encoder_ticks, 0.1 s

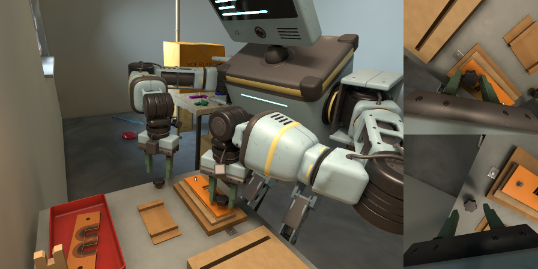R joints 124 36 -97 112 -90 85 -133, 468 -138 61, 1 0 -100, -47 88 -1, 56. L joints 112 29 -83 118 -96 95 109, 419 84 65, 1 -1 -100, 36 -93 1, 42. Torso joints 355. Base. Camera 800 417 453, -62 -68 -38, -75 66 4
3457,2461,948,3320,1020,3010,540,56,3328,2383,1100,3387,961,3132,3287,42,355,0,0,2048

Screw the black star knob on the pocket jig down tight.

3458,2461,949,3321,1020,3011,540,56,3323,2384,1107,3387,960,3136,3610,42,354,0,0,2048
